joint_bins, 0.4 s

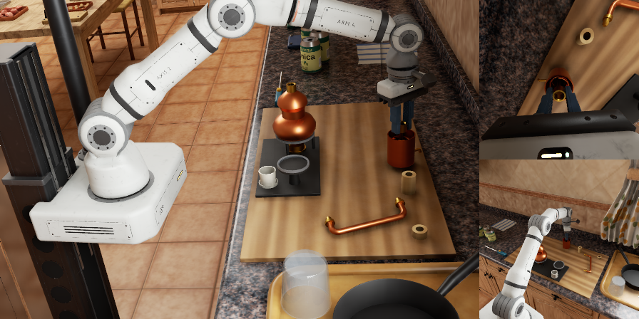R joints -11 48 62 0 70 60, 731 134 116, 0 0 -100, -76 -65 0, 24. Torso joints 520. Camera 683 -1153 784, -23 84 -50, 97 20 -11

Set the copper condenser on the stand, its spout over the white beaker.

129 110 146 128 129 77 33 128
